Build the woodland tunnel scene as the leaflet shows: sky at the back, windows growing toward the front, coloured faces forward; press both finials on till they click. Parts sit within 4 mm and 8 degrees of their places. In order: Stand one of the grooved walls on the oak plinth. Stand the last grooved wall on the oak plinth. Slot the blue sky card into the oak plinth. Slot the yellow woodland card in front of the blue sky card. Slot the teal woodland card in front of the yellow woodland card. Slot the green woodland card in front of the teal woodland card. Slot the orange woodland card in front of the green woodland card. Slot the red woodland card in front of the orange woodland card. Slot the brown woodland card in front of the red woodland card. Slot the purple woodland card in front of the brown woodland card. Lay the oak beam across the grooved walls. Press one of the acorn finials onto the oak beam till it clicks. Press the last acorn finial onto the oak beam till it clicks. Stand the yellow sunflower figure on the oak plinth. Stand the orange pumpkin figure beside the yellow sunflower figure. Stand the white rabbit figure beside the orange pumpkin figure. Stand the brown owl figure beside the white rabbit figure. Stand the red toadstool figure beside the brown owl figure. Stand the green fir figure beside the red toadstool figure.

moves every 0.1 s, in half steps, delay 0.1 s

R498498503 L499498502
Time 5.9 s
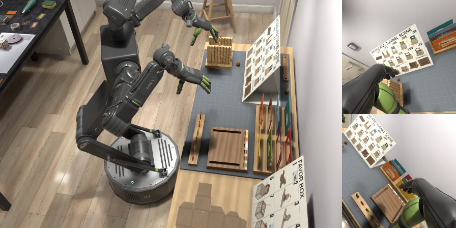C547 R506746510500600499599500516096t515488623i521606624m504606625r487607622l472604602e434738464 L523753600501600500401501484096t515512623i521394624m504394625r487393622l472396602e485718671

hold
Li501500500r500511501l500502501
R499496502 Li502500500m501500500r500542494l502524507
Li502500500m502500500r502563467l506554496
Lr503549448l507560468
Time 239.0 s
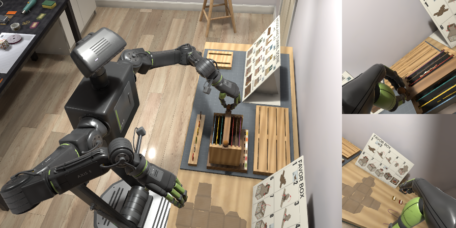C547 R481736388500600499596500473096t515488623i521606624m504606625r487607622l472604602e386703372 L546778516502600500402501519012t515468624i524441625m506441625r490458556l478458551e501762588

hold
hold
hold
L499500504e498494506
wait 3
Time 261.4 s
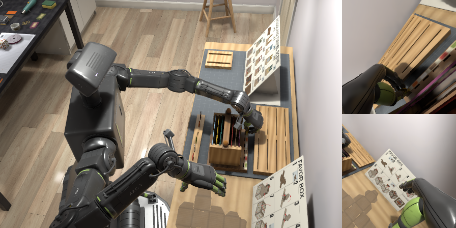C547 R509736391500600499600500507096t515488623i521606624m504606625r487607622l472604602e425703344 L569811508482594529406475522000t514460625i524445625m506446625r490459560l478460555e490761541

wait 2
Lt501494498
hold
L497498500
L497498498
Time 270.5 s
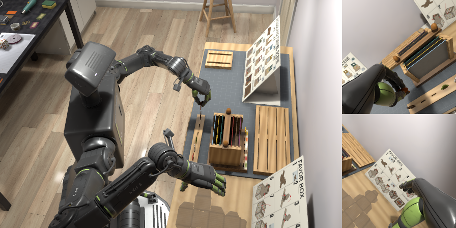C547 R509736392500600499600500507096t515488623i521606624m504606625r487607622l472604602e425703344 L521775524498600504402497519000t515461625i524445625m507446625r490459561l478460555e462762585

L603450445516502512500e615452406
L611474441516502512500
L614488440516502512500
L610500442517502510500
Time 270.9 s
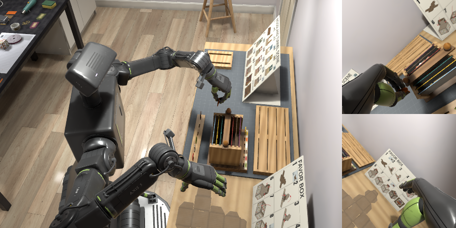C547 R509736391500600499600500507096t515488623i521606624m504606625r487607622l472604602e425703344 L544768512487598515403484520000t515461625i524445625m507446625r490459561l478460555e484752564

L605510446516500509500
L596538452514500508500
L585570459512502507500
L559602474510502503500
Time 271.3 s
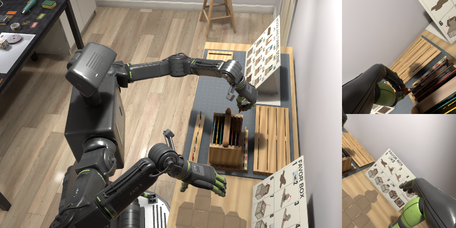C547 R509736391500600499600500507096t515488623i521606624m504606625r487607622l472604602e425703344 L565775501479594526405473519000t515461625i524445625m507446625r490459561l478460555e494745539

L530620490506500499500
L507626500
L499620504e491556496
L496598505e491542496
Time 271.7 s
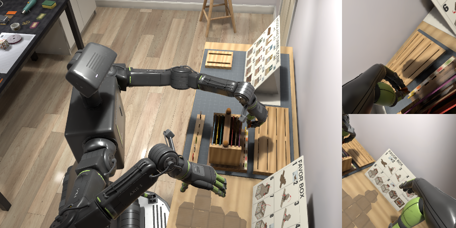C547 R509736391500600499600500507096t515488623i521606624m504606625r487607622l472604602e425703344 L569797499478593528406472518000t515461625i524445625m507446625r490459561l478460555e493755534

L498570503
L496542499
hold
hold
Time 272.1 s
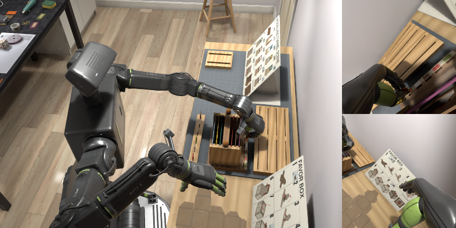C547 R509736391500600499600500507096t515488623i521606624m504606625r487607622l472604602e425703344 L569811499478594528406473518000t515461625i524445625m507446625r490459561l478460555e492759533

hold
hold
hold
L495502504497504498500
